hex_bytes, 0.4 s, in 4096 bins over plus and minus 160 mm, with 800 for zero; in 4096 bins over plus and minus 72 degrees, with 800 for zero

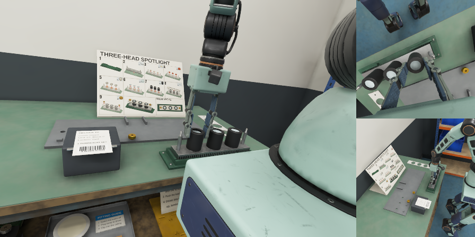R 88 195 481, -1 100 0, -96 -1 -26, 46. Base. Camera 291, 5 33 94, 99 -15 0

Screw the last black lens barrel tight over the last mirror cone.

7FF7FE80D80E80C7CA954800800800
